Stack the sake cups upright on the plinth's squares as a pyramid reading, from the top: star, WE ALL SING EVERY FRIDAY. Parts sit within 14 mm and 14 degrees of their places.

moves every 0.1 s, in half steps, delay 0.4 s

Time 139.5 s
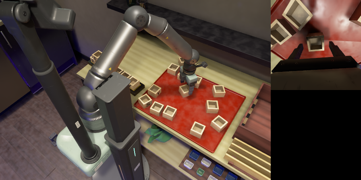C550 R559741455500600499534499406084e495619446

R500500500500500500460
R500500500500500500460
R500500500500500500460
R500500500500500500490
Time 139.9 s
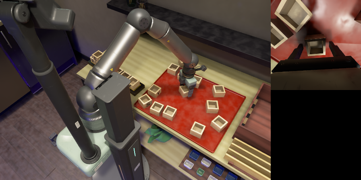C550 R559746455500600499534499406084e497622447

R500500500500500500490
R500500500500500500490
R500496500
R500476500500492500500
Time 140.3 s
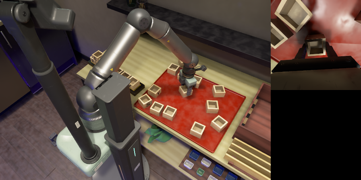C550 R559746455500600499534499406056e497622447

R498452500500484500500
R490440503500476500500
R477442508500466500500
R458454514500462500500
R444466519500464500500
R440476522500464500500
